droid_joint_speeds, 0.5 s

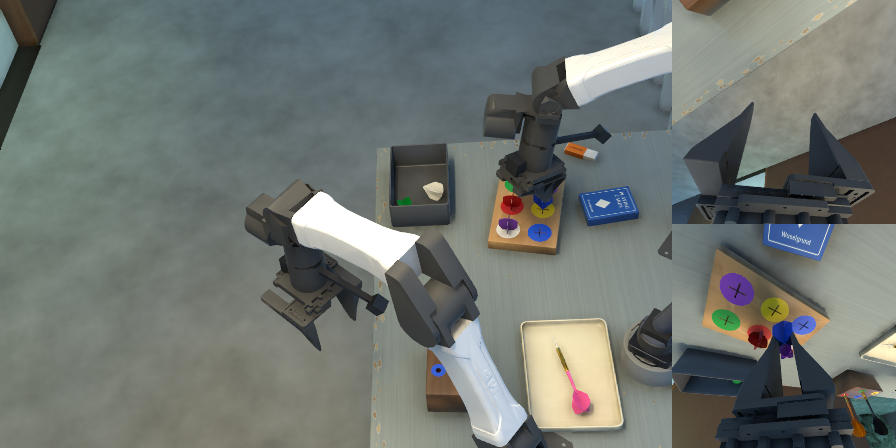R joints 33 1 112 59 84 -36, 295 -158 79, 6 17 -98, -94 35 0, 18. L joints 2 26 72 83 93 -3, 399 299 128, -1 6 -100, 10 99 6, 75. Camera -246 841 1323, 49 -45 -75, -77 -62 -13

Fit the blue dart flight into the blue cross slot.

[0.29, 0.07, 0.00, -0.10, 0.04, 0.27, 0.78, 0.00, 0.00, 0.00, 0.00, 0.00, 0.00, 0.00]
